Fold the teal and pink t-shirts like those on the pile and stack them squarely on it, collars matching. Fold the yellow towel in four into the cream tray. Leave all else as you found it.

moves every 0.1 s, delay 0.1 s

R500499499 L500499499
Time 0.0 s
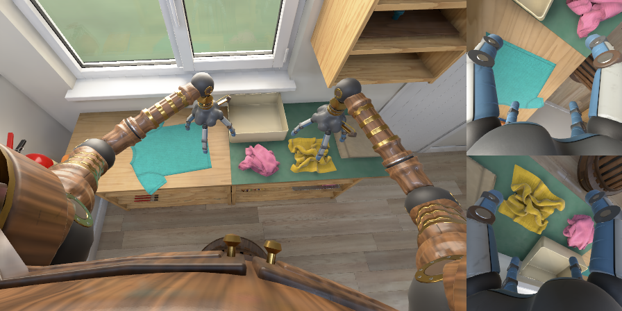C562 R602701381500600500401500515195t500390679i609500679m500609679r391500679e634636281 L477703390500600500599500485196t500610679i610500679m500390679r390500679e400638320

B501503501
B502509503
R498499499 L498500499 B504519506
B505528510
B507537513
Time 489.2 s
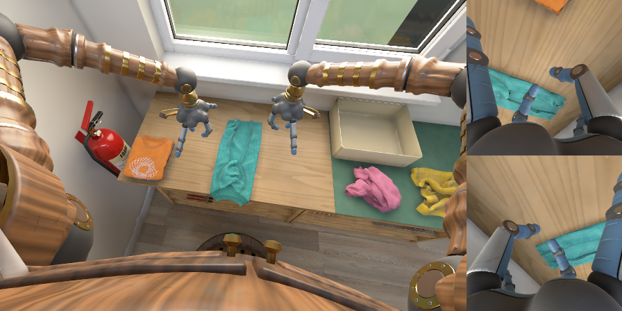C562 R559689387499600499402499481030t500475679i646500658m500524678r354500657e630573325 L466688379500600500413500549065t500543685i637500666m500459684r361500663e384561345

Lt500550495i479500509m500442493r525500512
Lt500535492i487500504
Lt500519494
Lm500495498
hold
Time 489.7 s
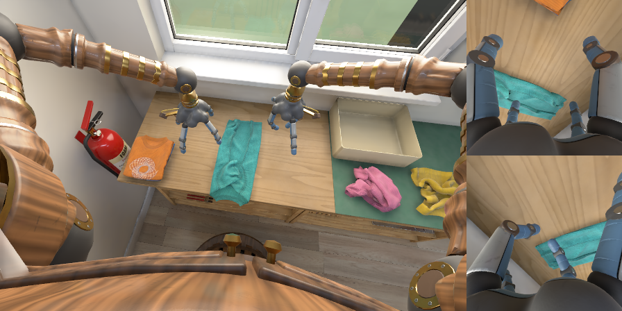C562 R559689387499600499402499481030t500475679i646500658m500524678r354500657e630573325 L466688379500600500413500548196t500610679i610500679m500391679r390500679e384561345

Rt500499500m500501501 Lt500500499
Rt500486505i494500505m500515505r506500505 Lt500498500
Rt500461508i483500513m500543509r518500513
Rt500441505i472500517m500563504r528500517
Rt500443497i471500515m500567494r529500515
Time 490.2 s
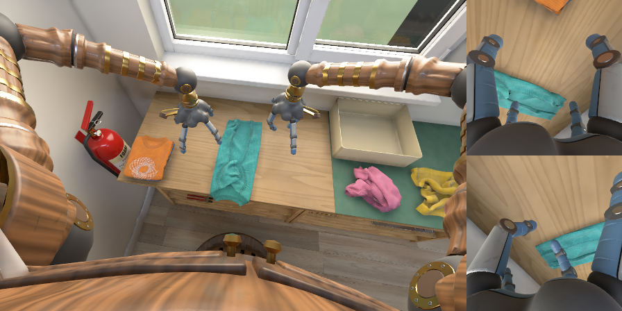C562 R559689387499600499402499481065t500457685i639500663m500542685r361500664e630573325 L466688379500600500413500548196t500610679i610500679m500390679r390500679e384561345

Rt500456492m500546491
Ri491500504
Rt500488496
hold
Rt500499499
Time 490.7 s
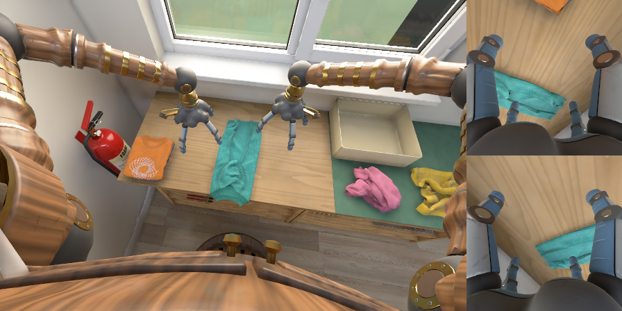C562 R559689387499600499402499481195t500391679i610500679m500609679r390500678e630573325 L466688379500600500413500548196t500610679i610500679m500390679r390500679e384561345

Rt500506500i497500500m500497500r503500500 Lt500497500i498500500m500502500r503500500
Rt500512500i492500500m500492500r509500500 Lt500492500i492500500m500508500r508500500
R500499500t500512500i488500500m500488500r512500500 L501499501t500488500i489500500m500511500r512500500
Rt500509500i489500500m500488500r512500500 L501499502500501500500t500490500i489500500m500510500r512500500
R500500500501499500500t500506500i489500500m500489500r512500500 L501500503t500492500i490500500m500510500r512500500
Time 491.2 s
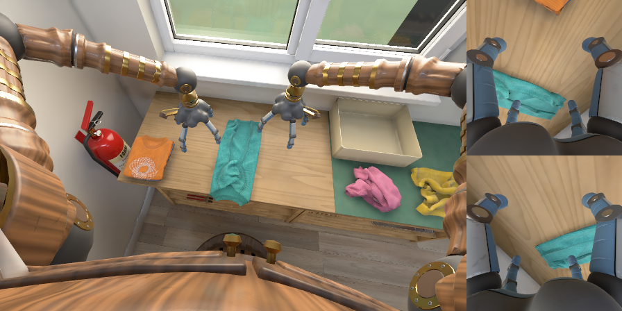C562 R559689387499600499402499481180t500401679i601500679m500601679r399500679e630573325 L466688379500600500413500548183t500601679i601500679m500399680r399500679e384561345

R500500501t500504500i489500500m500488500r512500500 L502500503500501500500t500495500i490500500m500510500r512500500
R500499502500499500500t500504500i489500500m500488500r512500500 L503499504t500495500i490500500m500510500r512500500
R499499502500499500500t500506500i489500500m500488500r512500500 L503499504500501500500t500494500i490500500m500510500r512500500
R499499502501499500500t500508500i489500500m500488500r512500500 L503499505501502500500t500493500i490500500m500510500r512500500
R499499502501498500500t500509500i489500500m500488500r512500500 L504499505t500492500i489500500m500510500r512500500
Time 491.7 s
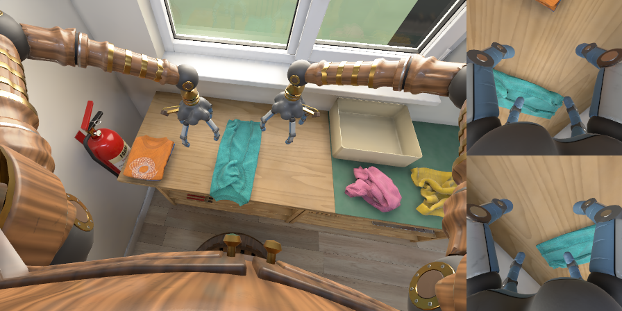C562 R559690388500600500402499479152t500410679i584500679m500582679r418500679e629573325 L467688382500600500414500550156t500590679i585500679m500414679r418500679e386562346

R498499502t500509500i489500500m500488500r512500500 L505499505500502499500t500491500i489500500m500510500r512500500
R498500502500498501500t500509500i488500500m500488500r512500500 L505500506500502499500t500491500i489500500m500511500r512500500
R498500503500498501500t500509500i488500500m500488500r512500500 L505500506501502500500t500491500i489500500m500511500r512500500
R498500503501498500500t500509500i488500500m500488500r512500500 L506500506501502500500t500491500i488500500m500512500r512500500
R498500503501497500500t500511500i488500500m500488500r512500500 L507500506500502499500t500491500i488500500m500512500r512500500
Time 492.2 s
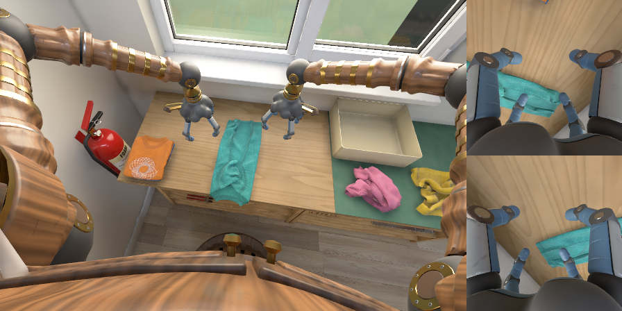C562 R558690390499600500403499476119t500425679i566500679m500564679r437500679e628574326 L469689386501600501415500553126t500576679i569500679m500430679r436500679e388563347

R497500504501497500500t500512500i488500500m500488500r512500500 L507500506500503499500t500489500i487500500m500513500r512500500
R496500504501498501500t500512500i487500500m500488500r512500500 L507500507501503500500t500488500i487500500m500513500r512500500
R496500503501498501500t500512500i487500500m500488500r512500500 L507500507501502500500t500488500i487500500m500513500r512500500e511502506
R496500503501497500500t500512500i487500500m500487500r512500500 L507500507501503499500t500487500i487500500m500513500r513500500
R496501504501497500500t500512500i487500500m500487500r512500500 L508501507501503499500t500487499i486500499m500514499r513500499
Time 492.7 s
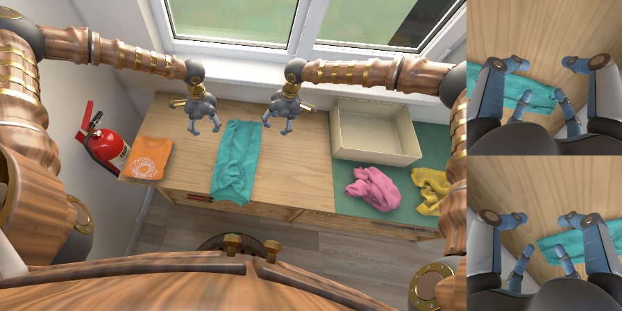C562 R556691393498600502404499471082t500444679i547500679m500545679r455500679e626575327 L473690390502600501418501557089t500558679i549500680m500450680r455500679e391565349

R496502504501497501500t500512500i487500500m500487500r512500500 L508502506500503499500t500487499i486500499m500514499r513500499
R495501504501497501500t500512500i487500500m500493500r511500500 L509501507501503500500t500487500i487500500m500513500r510500500
R495501504501497500500t500512500i493500500m500494500r506500500 L509501507501503500500t500489500i493500500m500511500r504500500
R495501504501497500500t500513500i495500499m500496500r504500500 L509502507501503499500t500488500i494500500m500506500r503500500
R495501504501497501500t500503499i494500498m500494498r506500498 L509502506501503499500t500496500i496500499m500504499r503500499
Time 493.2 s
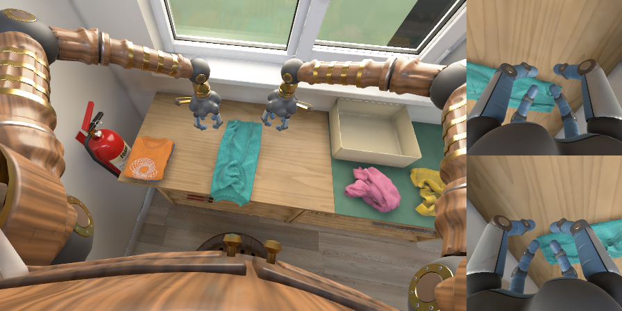C562 R553693396497600503406499465044t500466679i529500680m500529679r471500679e623577328 L478692395503600502422501563046t500536679i530500679m500471679r471500679e396568351

R494502503501497501500t500509495i484500492m500483492r516500492 L509502506501503499500t500492496i484500493m500514493r515500493
R495502504501497500500t500502499i499500499m500498499r501500499 L509502507500503499500t500497500i499500500m500501500r501500500
R495503504501497500500t500508497i492500496m500492496r508500496 L510503506500503499500t500497501
R495503504501497500500t500513494i485500491m500485491r515500491 L510503506501503500500e512505505
R494503503501497501500t500517491i477500486m500477486r523500486e491504505 L510503506501503500500t500496498i493500497m500507497r506500497e514504506
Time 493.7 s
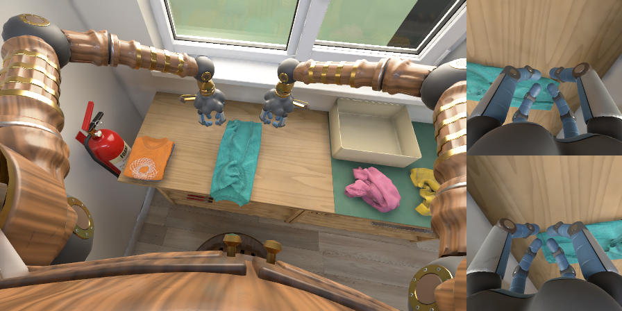C562 R550694399496600504408498460026t500474676i520500676m500520676r480500676e620579329 L482693399505600502426503567033t500528678i524500678m500476678r476500677e399571353

R494503503501497501500t500492505i513500507m500513507r487500507 L510503507501504499500t500499500i501500500m500499500r499500501
R495502504501497500500t500488508i517502509m500517509 L509503506501503499500
R494502504501497500500 L509503505501503500500
R494503503501497501500 L509503505501503500500
R495504503501497501500 L509504505501503499500
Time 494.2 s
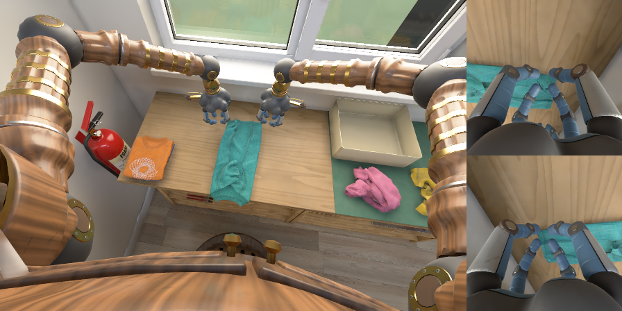C562 R546696401495600505411498454033t500473679i525500678m500526679r475500679e617580331 L488695403506600503431502572034t500527679i526500678m500474678r474500679e406573355

R495504503501497500500r499500500 L509504505501503499500
R494504503501497500500 L509504504500503499500
R495503503501497500500 L508504505500503500500
R495503503501497501500 L508504505501503500500
R495503503 L508504504501502499500
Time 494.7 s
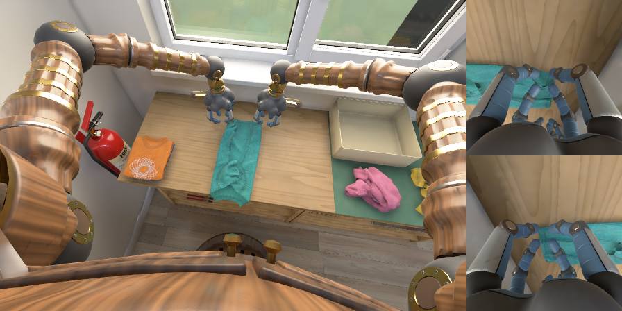C562 R543698404495600506414498449034t500473679i526500679m500527679r473500679e614582332 L492698406507600502435503576034t500527679i526500678m500473678r474500679e409576356

R495504502501498500500 L508504503501502499500
R495503502501497500500 L508503503501502500500
R496503502 L507503503501502500500e512505503
R497503502500498500500 L507503503501502499500e511504503
R497503501501498500500 L506502503500502499500e510506502
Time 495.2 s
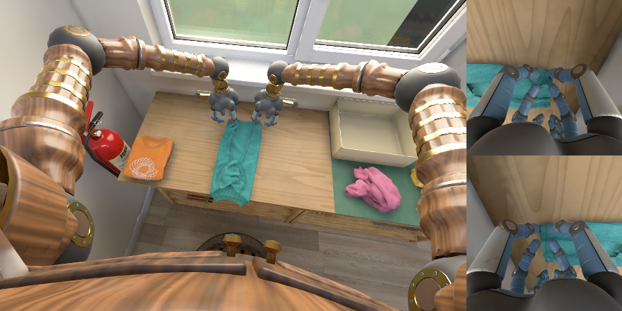C562 R540700406494600506416498446034t500473679i526500679m500527679r473500679e611585333 L496700409508600503438503578034t500527679i526500678m500473678r474500679e414579357

R496502501501498501500 L505502502500502500500
R497502501 L505502502
R498502501500499500500 L504502502501501500500
R498501500 L504502501
R498501500501499500500 L504502500500501499500
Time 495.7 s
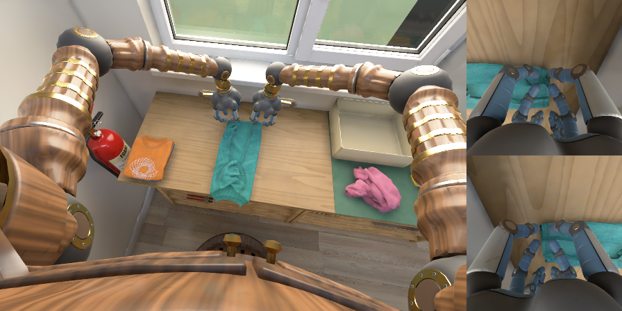C562 R538702407493600506418498443034t500473679i526500679m500527679r473500679e608586334 L499702411509600503440503580034t500527679i526500678m500473678r474500679e417580358

hold
R499500499 L501499500501501500500
L501499500
hold
hold
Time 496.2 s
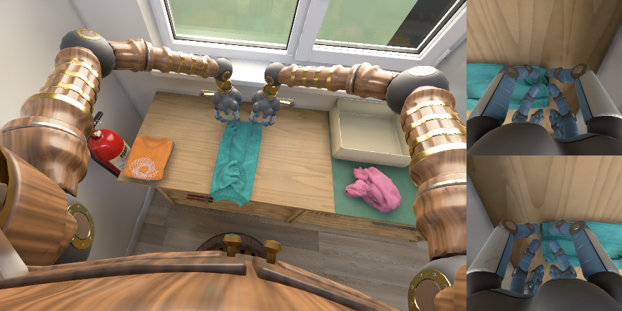C562 R538703407493599507419498442034t500473679i526500679m500527679r473500679e608587334 L500703412509599504442502581034t500527679i526500678m500473678r474500679e418581358

R500502499 L501502498
R500505498499500500500 L501505497499500501500
R499509497499499499500e489507503 L500509496
R499512497499499499500e486509504 L500512496499500501500
R499514498498500498500e484510503 L500514496499500502500
